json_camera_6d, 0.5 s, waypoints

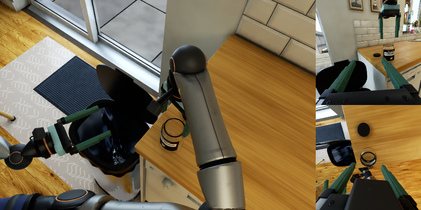R 44 40 688, -6 52 85, 62 69 -38, 80. L -165 48 752, 88 -39 29, 48 76 -44, 80. Camera 1671, 5 -52 -85
{"right": {"position": [0.044, 0.040, 0.688], "rotation": [0.783, -0.504, 0.365, 0.619, 0.687, -0.381], "gripper": 0.080}, "left": {"position": [-0.165, 0.048, 0.752], "rotation": [0.049, -0.527, -0.848, 0.480, 0.757, -0.443], "gripper": 0.080}}

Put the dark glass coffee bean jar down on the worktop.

{"right": {"position": [0.029, 0.038, 0.646], "rotation": [0.783, -0.503, 0.365, 0.619, 0.686, -0.382], "gripper": 0.080}, "left": {"position": [-0.165, 0.048, 0.752], "rotation": [0.049, -0.527, -0.848, 0.480, 0.757, -0.443], "gripper": 0.080}}
